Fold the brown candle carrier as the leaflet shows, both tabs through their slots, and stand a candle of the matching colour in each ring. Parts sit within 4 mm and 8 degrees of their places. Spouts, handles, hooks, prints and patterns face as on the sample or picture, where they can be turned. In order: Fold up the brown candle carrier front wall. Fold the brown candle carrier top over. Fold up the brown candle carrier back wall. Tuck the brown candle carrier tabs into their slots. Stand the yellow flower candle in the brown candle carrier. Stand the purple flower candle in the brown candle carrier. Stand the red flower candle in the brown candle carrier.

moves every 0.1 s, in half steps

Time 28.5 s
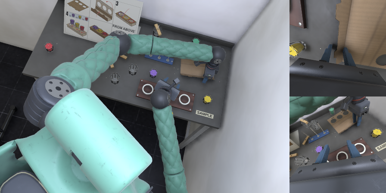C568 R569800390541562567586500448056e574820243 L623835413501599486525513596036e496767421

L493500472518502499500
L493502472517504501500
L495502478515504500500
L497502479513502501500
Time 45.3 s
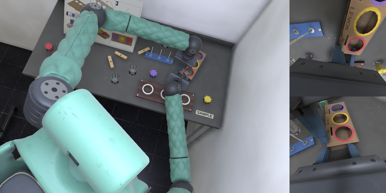C568 R592835419543559568585498448054e577817256 L587828424492599489584501446000e468747441

L529494476
L535494472498500499517
L540496470
L539500472499500497534
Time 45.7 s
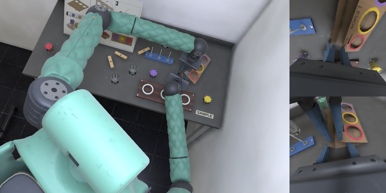C568 R592835419542560568585499448053e577817256 L593827420491599489584501446028e474747439

L531498477502500501500e543502489
L525496479505500504517
L522496481505500509500
L520500485506500511517
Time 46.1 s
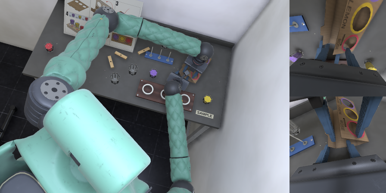C568 R592835419542560568586499448053e577816257 L598827416487599491584506446062e481747438

L517502486509500513500
L515502487511500514500
L510502492508500510500
L503500497504500506500
